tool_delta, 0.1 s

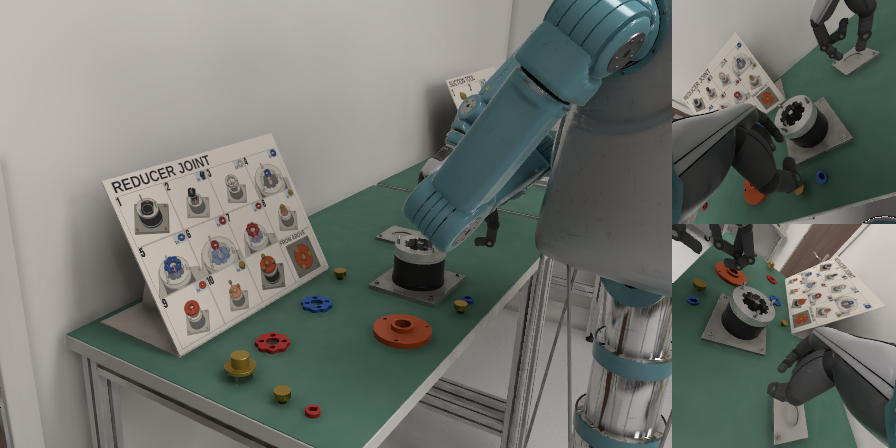R 227 485 1376, 0 100 0, -88 0 -47, 10, tips 16 29 124, 15 65 126, 7 43 74. L 252 477 1156, -2 100 2, 94 3 -34, 17, tips 17 -25 106, 17 -69 108, 6 -44 75. Base. Camera 589, 1 36 93, 100 -3 0

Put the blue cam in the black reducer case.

R500500500500500500501t500499500i500501499m500500500 L495508508501499481499t500500500i500500500m500500500
